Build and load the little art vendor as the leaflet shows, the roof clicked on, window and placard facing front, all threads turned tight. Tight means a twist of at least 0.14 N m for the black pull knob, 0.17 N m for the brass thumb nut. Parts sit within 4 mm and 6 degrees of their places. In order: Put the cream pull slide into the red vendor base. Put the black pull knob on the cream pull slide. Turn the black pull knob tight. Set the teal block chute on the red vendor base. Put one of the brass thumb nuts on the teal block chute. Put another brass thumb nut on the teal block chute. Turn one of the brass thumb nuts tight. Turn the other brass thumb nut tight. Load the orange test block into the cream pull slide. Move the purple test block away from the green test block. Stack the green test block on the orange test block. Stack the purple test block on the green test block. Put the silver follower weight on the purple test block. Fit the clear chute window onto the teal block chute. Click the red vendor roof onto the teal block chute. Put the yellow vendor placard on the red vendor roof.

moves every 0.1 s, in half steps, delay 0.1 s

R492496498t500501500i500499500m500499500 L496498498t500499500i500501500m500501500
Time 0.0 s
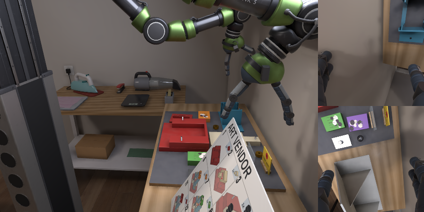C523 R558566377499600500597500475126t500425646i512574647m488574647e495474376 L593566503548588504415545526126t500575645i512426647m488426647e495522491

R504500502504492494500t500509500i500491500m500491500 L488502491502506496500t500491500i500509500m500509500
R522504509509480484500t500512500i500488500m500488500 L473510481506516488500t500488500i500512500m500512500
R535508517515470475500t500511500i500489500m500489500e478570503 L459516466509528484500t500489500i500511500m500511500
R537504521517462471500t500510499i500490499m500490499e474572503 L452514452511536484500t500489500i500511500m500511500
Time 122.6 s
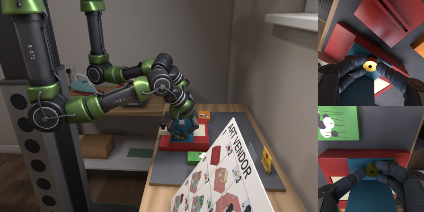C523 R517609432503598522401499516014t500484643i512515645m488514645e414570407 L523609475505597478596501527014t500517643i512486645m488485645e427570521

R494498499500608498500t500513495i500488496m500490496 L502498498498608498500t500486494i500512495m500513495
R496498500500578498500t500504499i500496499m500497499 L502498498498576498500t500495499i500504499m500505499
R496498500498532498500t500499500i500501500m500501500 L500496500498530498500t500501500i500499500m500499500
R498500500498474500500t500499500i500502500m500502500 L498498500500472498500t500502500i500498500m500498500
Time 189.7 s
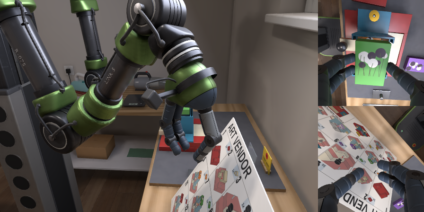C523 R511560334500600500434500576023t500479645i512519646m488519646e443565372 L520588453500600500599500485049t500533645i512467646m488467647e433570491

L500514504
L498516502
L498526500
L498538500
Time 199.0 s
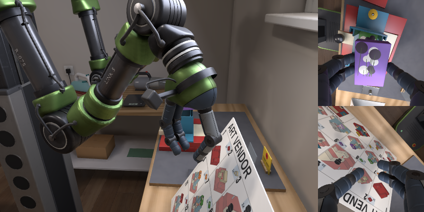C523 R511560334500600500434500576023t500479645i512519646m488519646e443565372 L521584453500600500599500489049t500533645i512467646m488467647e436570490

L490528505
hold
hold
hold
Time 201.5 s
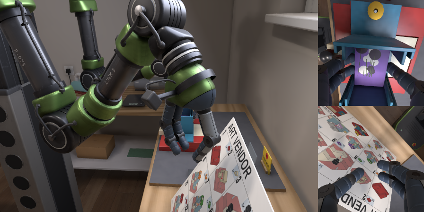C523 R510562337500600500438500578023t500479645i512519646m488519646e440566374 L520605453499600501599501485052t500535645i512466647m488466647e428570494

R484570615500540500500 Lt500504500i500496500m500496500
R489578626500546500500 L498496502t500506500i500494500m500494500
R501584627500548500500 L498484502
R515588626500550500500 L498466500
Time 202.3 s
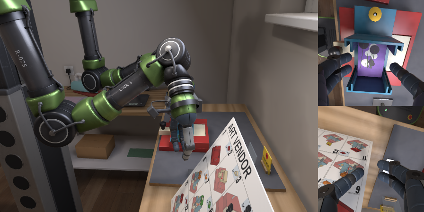C523 R515590377500600499486501599023t500479645i512519646m488519647e435568386 L520594454500600500599500485062t500540645i512461647m488461647e431570492

R573584585502538496500 L492464592500464500500t500488500i500512500m500512500
R558584569502534498500 L489498622500452500500t500488500i500512500m500512500
R536574543502524500500 L488522639500444500500t500488500i500512500m500512500
R516558522 L487530643500442500500t500499500i500501500m500502500
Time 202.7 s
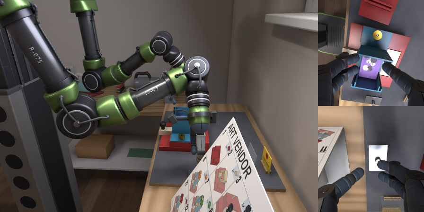C523 R526603390501600499507501600023t500479645i512519646m488519647e444565390 L519588467500600500600500503036t500526645i512474647m488474647e429570493

R502534504502504500500 L489534644500442500500t500493498i500506498m500506498
L489534642502444500500t500498500i500502500m500502500
L490532638502446500500t500492498i500506498m500506498
L489530628502450500500t500489496i500509497m500509497
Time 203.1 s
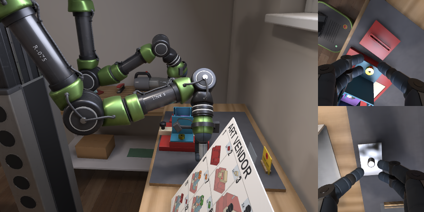C523 R528611393500600500512500599023t500479645i512519646m488519647e446565391 L517594495499600499591501540020t500518645i512481646m488481646e421570493

L491522600502460500500t500501500i500499500m500500501
L494516570502472498500t500498500i500502500m500503500
L497508536502484498500t500505503i500498502m500498502
Lt500499500i500501500m500502499
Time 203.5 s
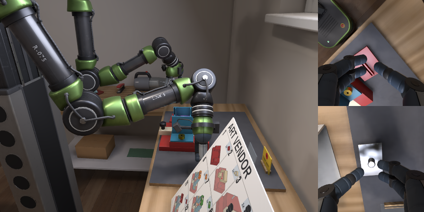C523 R528611393500600500512500599023t500479645i512519646m488519647e446565391 L516598511500600499580501560013t500514644i512484645m488485646e421570492

L498500502502498500500t500503502i500500502m500499501
L498498500t500502501i500500501m500499501
hold
hold
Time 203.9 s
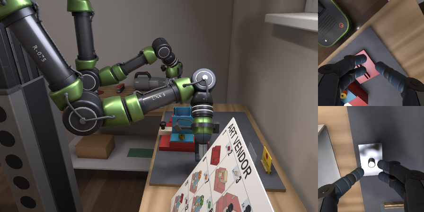C523 R528611393500600500512500599023t500479645i512519646m488519647e446565391 L516598512500600499579500562015t500517645i512484647m488484647e421570492

hold
R498498498 L498500498
R498500496 L498500496
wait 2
R498498498
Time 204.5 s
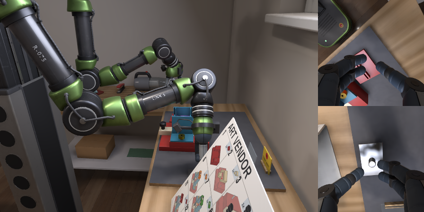C523 R528611393500600500512500599023t500479645i512519646m488519647e446565391 L516598512500600499579500562016t500517645i512484647m488484647e421570492

hold
hold
R498514500
R500532500500502502500
R500546500
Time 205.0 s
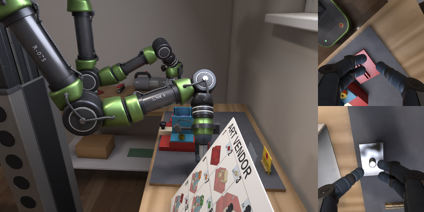C523 R528612392500600500512500599023t500479645i512519646m488519647e446565391 L516598512500600499579500562016t500517645i512484647m488484647e421570492

R500544500
R498530500
R498514500
hold
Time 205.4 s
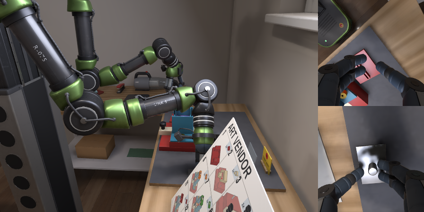C523 R528619393499600500513500599023t500479645i512519646m488519647e446565391 L516598512500600499579500561016t500517645i512484647m488484647e421570492

Rt500504500i500496500m500496500
Rt500505500i500495500m500495500
hold
Rt500505500i500495500m500495500
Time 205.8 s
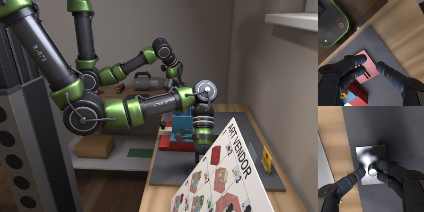C523 R528619393499600500513500599016t500483645i512516647m488516647e446565391 L516598512500600499579500561016t500517645i512484647m488484647e421570492

Rt500505500i500495500m500495500
Rt500505500i500499500m500495500
Rt500502500i500501500m500495500
Rt500499500m500495500
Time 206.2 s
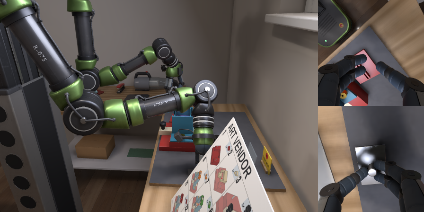C523 R528619393499600500513500599009t500487646i512514647m488511647e446565391 L516598512500600499579500561016t500517645i512484647m488484647e421570492

Rm500495500
Rt500502499i500498499m500499499
Rt500510496i500492497m500495497
Rt500514494i500489496m500492496
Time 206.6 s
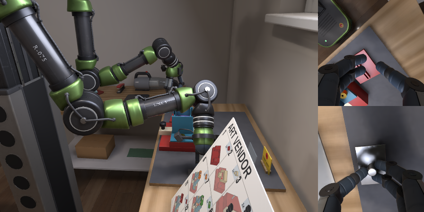C523 R528619393499600500513500599008t500487646i512514647m488508647e446565391 L516598512500600499579500561016t500517645i512484647m488484647e421570492

Rt500514494i500489496m500491496
Rt500514493i500486495m500491496
Rt500516492i500484493m500492496
Ri500483493m500495498
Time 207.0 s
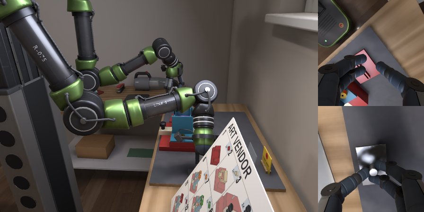C523 R528619392499600500513500599000t500490644i512514646m488501644e446565391 L516598512500600499579500561016t500517645i512484647m488484647e421570492

Rm500497499
hold
R498496500
R498484500
R498466500
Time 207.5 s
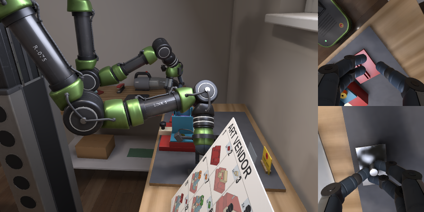C523 R528619393499600500513500599000t500491644i512514646m488501644e446565391 L516598512500600499579500561016t500517645i512484647m488484647e421570492

R498436504500496498500i500481492m500498499
R497410510500492498500t500515493i500480491m500497499
R494392524498480496500t500518491i500477489m500495498
R492390541499466494500t500520489i500476488m500493497
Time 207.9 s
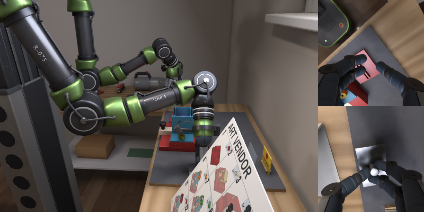C523 R528608394500600500510500600000t500492644i512515647m488501644e446565391 L516598512500600499579500561016t500517645i512484647m488484647e421570492

R488400569500446498500t500520488i500474487
R486414595500432504500t500520489i500475488m500489494
R483432619499418506500
R482448633500408504500
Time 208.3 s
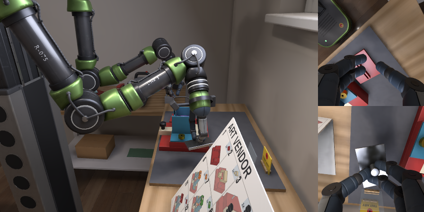C523 R527593403501600500484500599000t500493643i512515647m488499643e445565394 L516598512500600499579500562016t500517645i512484647m488484647e421570492

R480460639500400502500
R478464639500398500500
R478466639500396500500
R480468637502398500500
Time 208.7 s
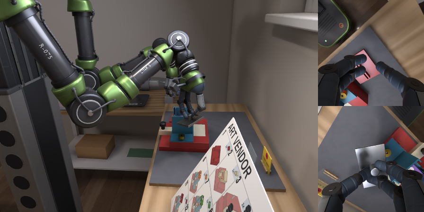C523 R523585430499600499427500568000t500493643i512515647m488498643e443564402 L516598512500600499579500561016t500517645i512484647m488484647e421570492

R483482625502408500500t500519490i500474487
R484500607504422500500
R488522567502448500500
R493532532
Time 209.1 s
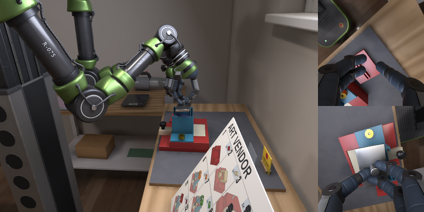C523 R521583451500600499402500522000t500492643i512515647m488498643e443563406 L516598512500600499579500561016t500517645i512484647m488484647e421570492

R495526506
R498512498
hold
hold
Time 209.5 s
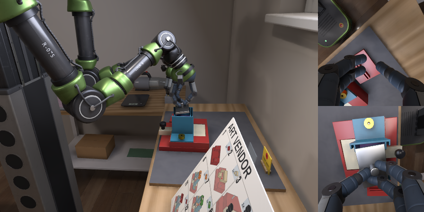C523 R520587454500600499401500515000t500492643i512515647m488498643e441564406 L516598512500600499579500561016t500517645i512484647m488484647e421570492

hold
R500498498497504506500
R502500498493508511500
R506500501491512515500t500518490i500473486
R506500501488512517500
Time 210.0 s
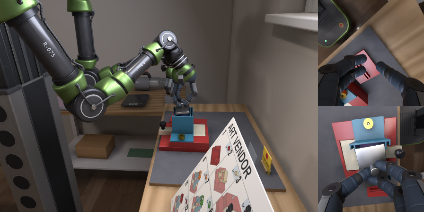C523 R521587454497600498401497517000t500492643i512515647m488498643e443563407 L516598512500600499579500561016t500517645i512484647m488484647e421570492

hold
hold
hold
hold
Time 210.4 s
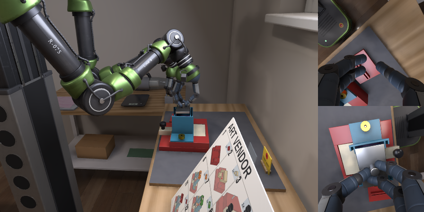C523 R522588454489599493403491523000t500492643i512515647m488498643e448560410 L516598512500600499579501561016t500517645i512484647m488484647e421570492

hold
hold
R496498498t500518491
hold
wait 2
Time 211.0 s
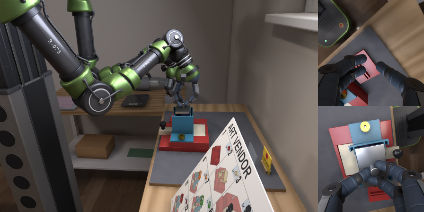C523 R521588454489599493403491522000t500492643i512515647m488498643e447560410 L516598512500600499579500561016t500517645i512484647m488484647e421570492

R500502498503498506500
R500508498505498512500
R502512498505498512500
R500516498t500518491i500472485
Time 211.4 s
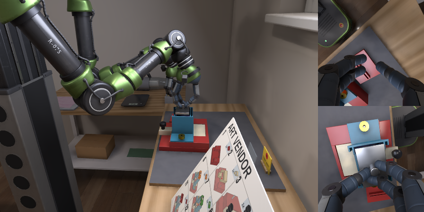C523 R522589454484599495403486521000t500492644i512515647m488498643e449560410 L516598512500600499579500561016t500517645i512484647m488484647e421570492

R498526498
R496536498
R496544498
R496544498
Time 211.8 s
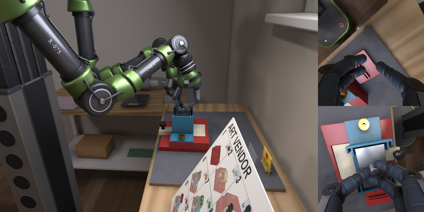C523 R522594454483598495404484521000t500492644i512514647m488498643e448560409 L516598512500600499579500561016t500517645i512484647m488484647e421570492

R498530498
hold
hold
hold
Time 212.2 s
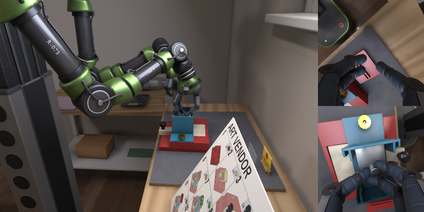C523 R522599453483598495403484521000t500492644i512514647m488498643e447561408 L516598512500600499579500561016t500517645i512484647m488484647e421570492

R498500498t500513494i500478489m500493496
Rt500505498i500492497m500498499
Rt500499500i500501500m500501500
Rt500498500i500502500m500502500
Rt500496500i500502500m500503500
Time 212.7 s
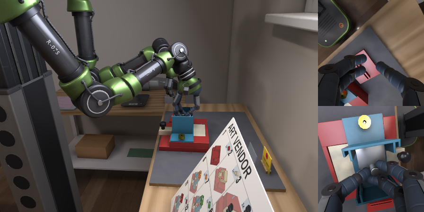C523 R522599453483598495403485521000t500491644i512517647m488499643e447561408 L516598512500600499579500561016t500517645i512484647m488484647e421570492

Rt500496500i500503499m500504500
R496500500t500492501i500506499m500516502
Rt500490502i500506499m500521504
Rt500489503i500503500m500522504
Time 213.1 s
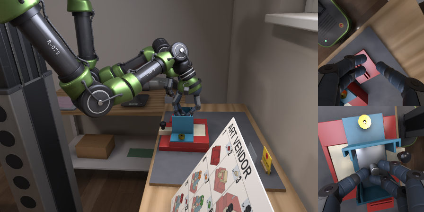C523 R522599454483598495403484521010t500487643i512521647m488507643e447561408 L516598512500600499579500561016t500517645i512484647m488484647e421570492

Rt500489502i500498500
Rt500490502i500496500m500503501
Rt500490502m500497500
Rt500491503
